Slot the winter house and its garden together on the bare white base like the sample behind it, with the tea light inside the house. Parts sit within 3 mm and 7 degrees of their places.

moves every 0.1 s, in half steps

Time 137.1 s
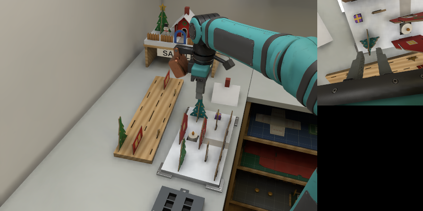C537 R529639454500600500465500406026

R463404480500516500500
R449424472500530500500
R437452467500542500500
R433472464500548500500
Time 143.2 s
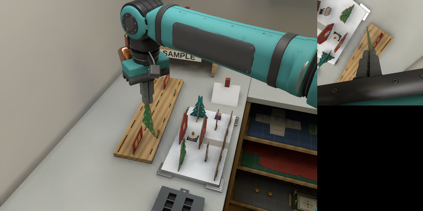C537 R488617412500600500415500448002

R549476477500452500500
R549476477498452499500
R549478479500452500500
R549478477500450500500
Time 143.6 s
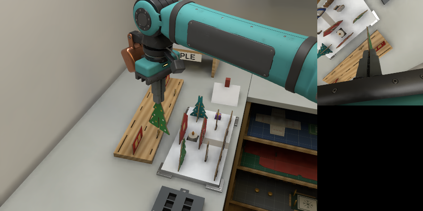C537 R496614409500600500432500427002

R549480476500450500500
R551482477500450500500
R552486476500452500500
R557492475500458500500
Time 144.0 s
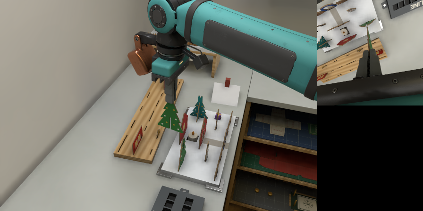C537 R504611405500600500454500411002

R561500470500466500500
R551516476
R534528483
R516526492499496498500
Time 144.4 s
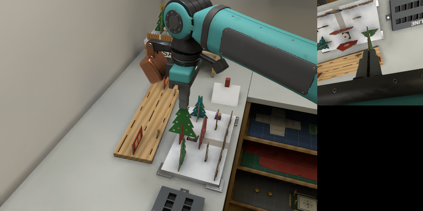C537 R512614402500600500465500406002

hold
R502504499
hold
hold
R502506499
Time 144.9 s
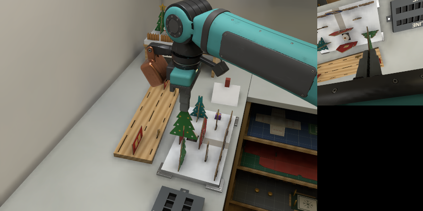C537 R512615402500600500466500406002

R502514499
R502520499
R500524500
R499532498
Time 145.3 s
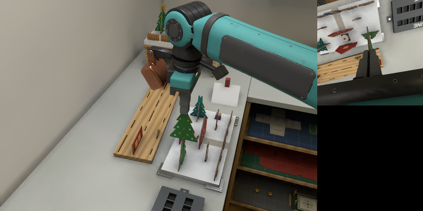C537 R512618402500600500466500406002

R499542498
R501546497
R502544499
R502530499
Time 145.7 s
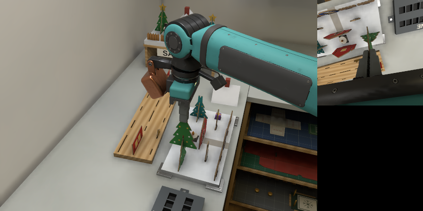C537 R512625402500600500466500406002

hold
hold
hold
hold
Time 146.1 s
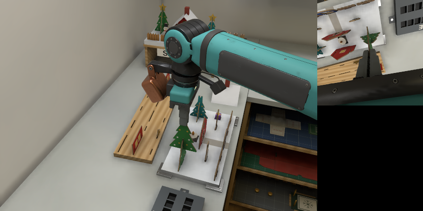C537 R512627402500600500466500406002

R500506500
R500512500
R499520498
R501524497
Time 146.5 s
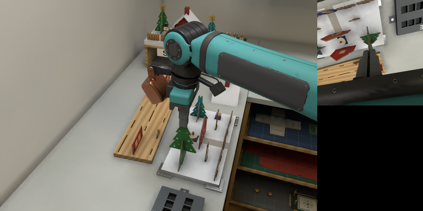C537 R512629402500600500466500406002

R501530497
R502536499
R502542499
R502546499
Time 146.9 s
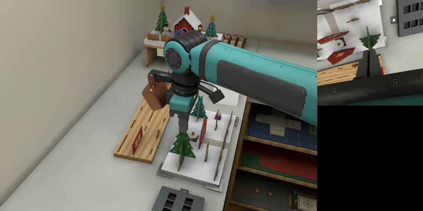C537 R512634402500600500466500406002

R501542497
R501534497
R501520497
R502510499
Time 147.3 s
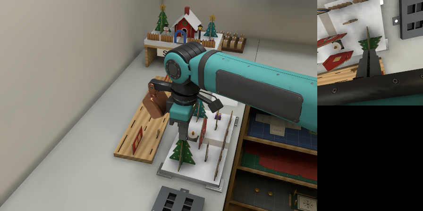C537 R512640401500600500466500406002

hold
hold
hold
hold
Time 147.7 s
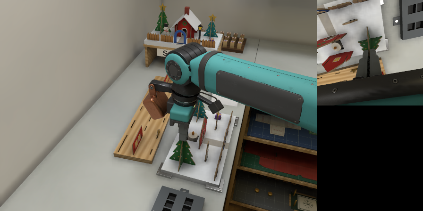C537 R512641401500600500466500406002

hold
R500500500500500500524
hold
hold
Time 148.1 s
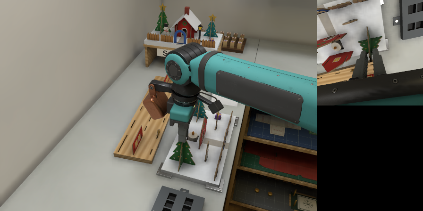C537 R512641402500600500466500406023

hold
R501496497
R501478497
R499458498
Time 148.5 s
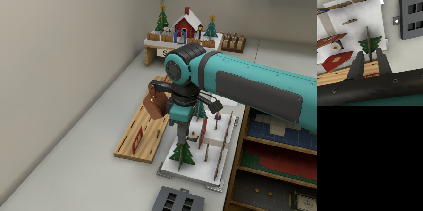C537 R512641401500600500466500406026

R494430502502502499500
R488416507500504500500
R477426513500516500500
R468454518500530500500
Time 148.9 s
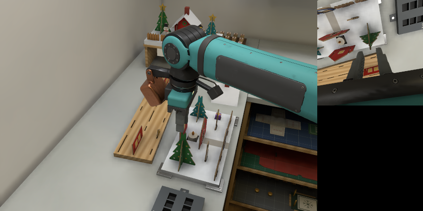C537 R510629402500600500464500407026

R462484519500542500500
R462504519500548500500
R463512519500548500500
R465516519500550500500
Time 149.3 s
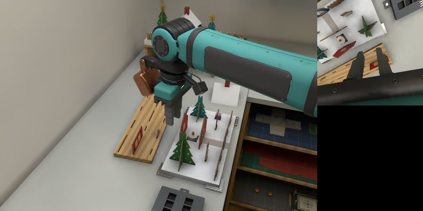C537 R504628406500600500442500419026

R464518518501550502500
R464518519501550502500
R464518517501548501500
R464516519500548500500
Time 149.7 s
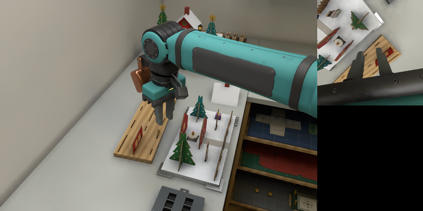C537 R498631409500600500422500438026

R465518518500548500500
R465518519500550500500
R465518519500550500500
R463518519500550500500
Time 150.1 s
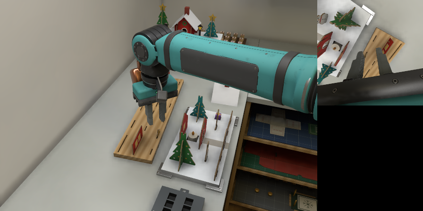C537 R492634412500600500408500461026

R464516518500548500500
R464516517500548500500
R466516518502548501500
R466518520502550500500
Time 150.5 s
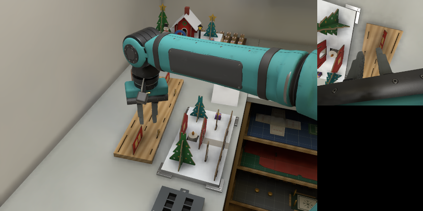C537 R486637415500600500401500487026

R465520518500550500500
R467524518500548500500
R468534516500544500500
R471544514500540500500
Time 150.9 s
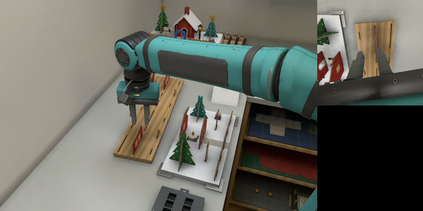C537 R481641419500600500401500515026

R479550511500528500500
R487552507
R495538503
hold
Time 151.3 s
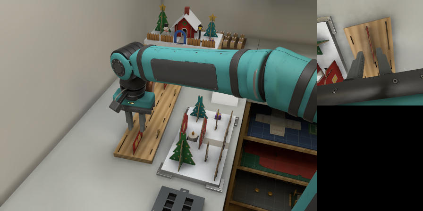C537 R478650420501600500404501527026

R501506498
hold
hold
hold
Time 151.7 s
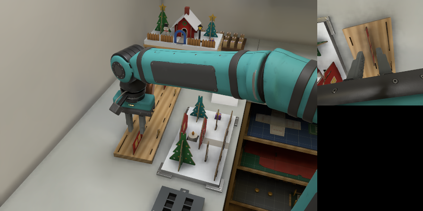C537 R478651420501600500404501527026

R502518499
R502534499
R502546499
R500542500
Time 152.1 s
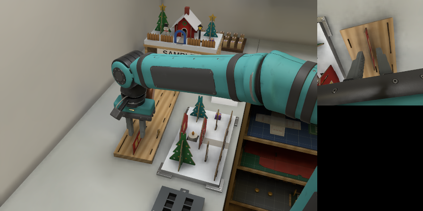C537 R478656420501600500404501527026

R501528498
hold
R501504498
hold
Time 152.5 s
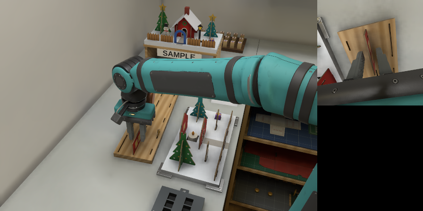C537 R478659420501600500404501527026

hold
hold
R502498499501500502474
hold
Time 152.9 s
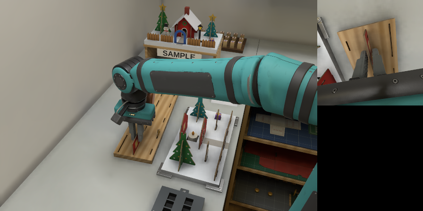C537 R478659420500600500404500527003

hold
hold
R500494500
R500476500
R504456499
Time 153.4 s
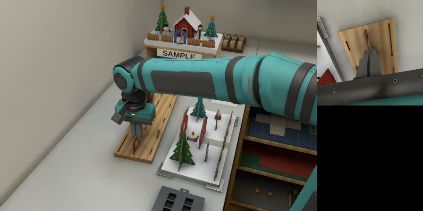C537 R478658420500600500404500527002

R514436498500494500500
R529428498500486500500
R537436498500474500500
R539450499500464500500
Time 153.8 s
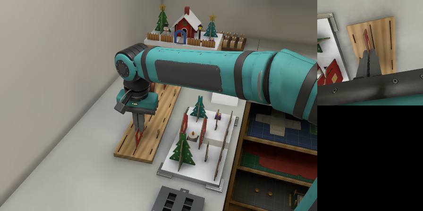C537 R481648420500600500402500521002

R538464498500456500500
R536470498500452500500
R538472498500452500500
R540474499500452498500
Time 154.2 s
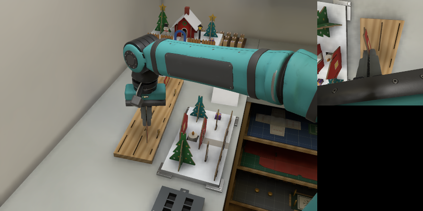C537 R487643420500600500400500496002

R540476500500452498500
R540476498500452498500
R541476497502452500500
R542478498502452500500
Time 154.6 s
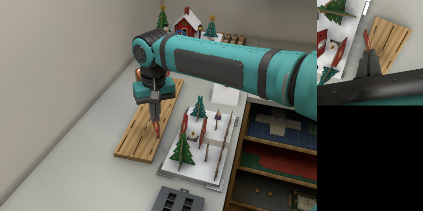C537 R493639420500600500405500469002

R543480497500452500500
R544480498500450500500
R543480498500452500500
R542480499500452500500
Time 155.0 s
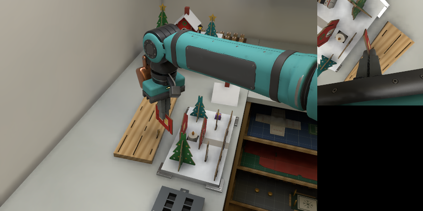C537 R499637420500600500415500447002

R542480499500452500500
R544480498500452500500
R544480499500450500500
R544482499500452500500
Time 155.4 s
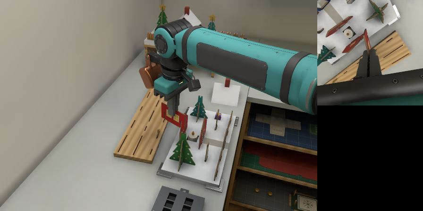C537 R506633420500600500435500424002

R544484499500452500500
R546488498500454500500
R553494497502458499500
R555504497501466497500
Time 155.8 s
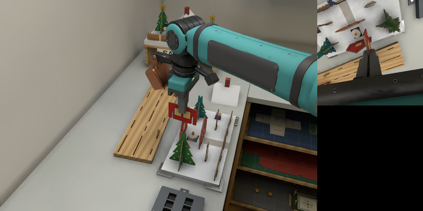C537 R513631420499600500457500410002

R546518498
R532528499500490500500
R514526499
R508516499
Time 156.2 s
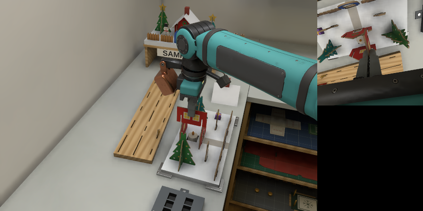C537 R519635420500600500465500406002

hold
hold
hold
R501506497
R501514497
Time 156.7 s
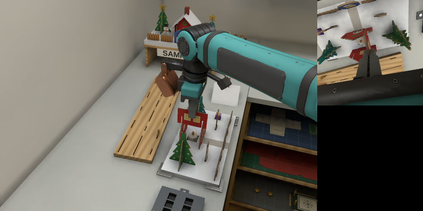C537 R520636420500600500465500406002

R501524497
R501528497
R499534498
R499536498
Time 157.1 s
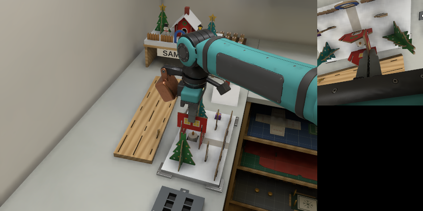C537 R520641420500600500465500406002

R501530497
hold
R502504499
hold
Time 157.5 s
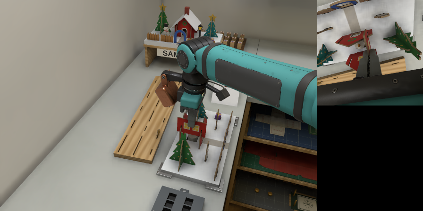C537 R520645420500600500465500406002

hold
hold
R501506497
R501514497
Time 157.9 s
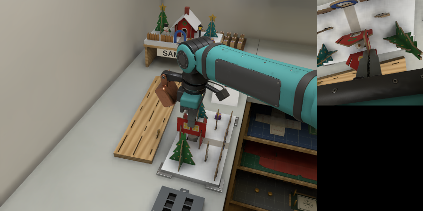C537 R520645420500600500465500406002

R501522497
R501526497
R501534497
R502540499
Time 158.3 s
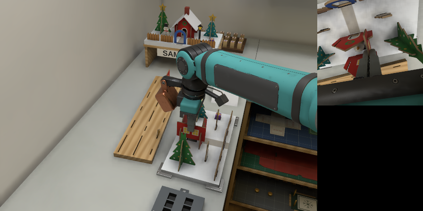C537 R520650420500600500465500406002

R502542499
R502536499
R501524497
hold
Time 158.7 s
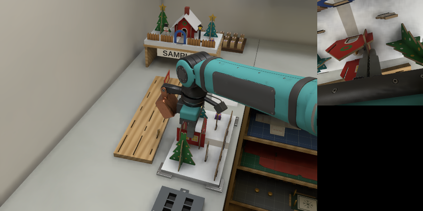C537 R520655420500600500465500406002

hold
hold
R500500500500500500524
hold
